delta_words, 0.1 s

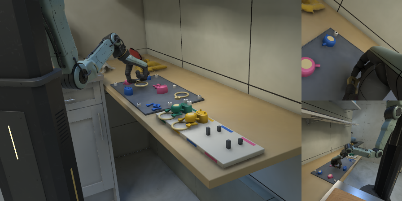R -101 458 1460, -2 100 0, 92 1 39, 10, tips 23 35 129, 24 76 131, 8 52 82, -13 48 73. Base. Camera 493, -3 36 93, 100 8 0

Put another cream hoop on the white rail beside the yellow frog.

R right 19 up 27 near 45 cw 7 close 10t501510496i502491496m500500497r500500498 B500500500
